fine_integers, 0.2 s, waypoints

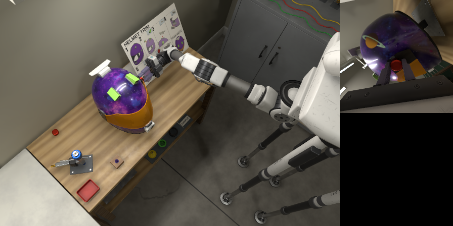R 900 91 932, 18 98 -5, -45 4 -89, 30. Base. Camera 438 711 2083, 18 -41 -89, -86 -51 5
89989,9076,93237,-15393,5199,2233,3023,0,0,0

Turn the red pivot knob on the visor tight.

89861,9028,93153,-15515,5195,2219,4323,-11,-17,-1
